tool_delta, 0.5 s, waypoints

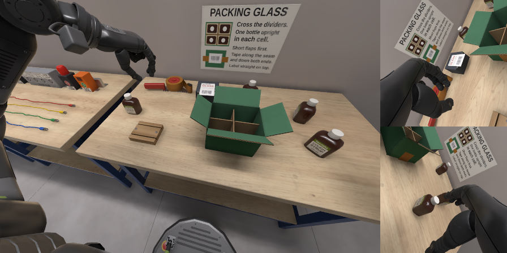R 503 249 112, 15 94 31, -49 -20 85, 96, tips 15 -12 123, 21 106 124, 4 106 125, -13 107 122, -28 104 102. L -145 175 372, 4 96 28, -79 20 -58, 22, tips 15 -28 124, 23 -65 126, 6 -65 125, -10 -41 66, -21 -40 59. Base. Head 13 40. Camera 452, -3 75 66, 100 4 0

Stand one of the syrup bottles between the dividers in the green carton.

R501500499t500500500i500500500r500500500 L425562475506496525501t500500500i500500500m500501500r500500500l500500500 E500500
